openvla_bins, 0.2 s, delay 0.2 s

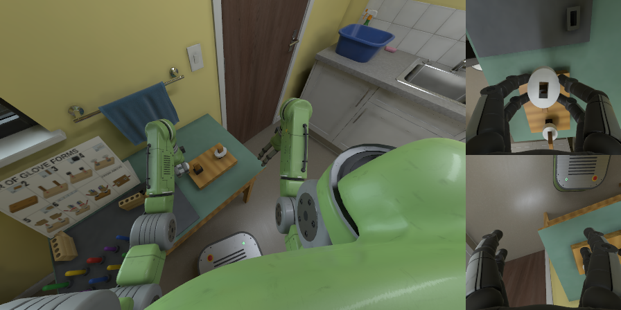R 195 3 696, 0 55 84, -93 30 -19, 126, tips 18 -74 147, 18 74 147, -18 74 147, -18 -74 147. L -246 61 734, -1 55 83, -52 -72 47, 41, tips 18 29 146, 18 -28 146, -18 -29 146, -18 29 146. Base. Camera 803, 0 -55 -84

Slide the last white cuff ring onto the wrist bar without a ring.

128 128 128 128 128 128 255 128 128 128 128 128 128 128 128 128 128 128 128 141 123 138 128 124 121 53 128 128 128 128 128 128 128 128 128 128 128 128 128 128 128
